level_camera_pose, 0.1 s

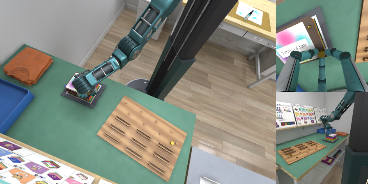R -170 765 347, 0 100 0, 32 0 -95, 20, tips 0 -20 151, 15 9 152, -15 9 152. Base. Camera 863, 14 89 44, 99 -15 0
R457691337500600500532500405020t500500500i500500500m500500500 B500500500

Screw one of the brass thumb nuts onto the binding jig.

R458691337500600500572500430022t500499500i500501500m499501500
